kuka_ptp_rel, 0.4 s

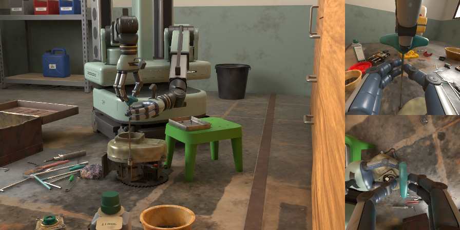R joints 18 95 194 0 -95 52, 632 -357 338, 0 0 -100, 34 -94 0, 23, tips 0 -20 146, 12 20 146, -12 20 147. L joints -31 69 201 106 -41 -26, 632 -353 276, 34 -93 -11, -94 -34 0, 1, tips 0 10 146, 12 -9 147, -12 -8 147. Torso joints 18. Camera 1989 -900 585, -87 45 -21, 46 89 0

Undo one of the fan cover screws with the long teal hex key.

R: PTP_REL {A1 0.18, A2 -0.02, A3 1.9, A4 0.00, A5 0.02, A6 -0.18}
R: GRIP(8.8)
R: SET_thumb({thumb_x 0.0, thumb_y 5.3, thumb_z 0.0})
R: SET_index({index_x 0.0, index_y -4.0, index_z 0.0})
R: SET_middle({middle_x 0.0, middle_y -4.9, middle_z 0.1})
L: GRIP(0.3)
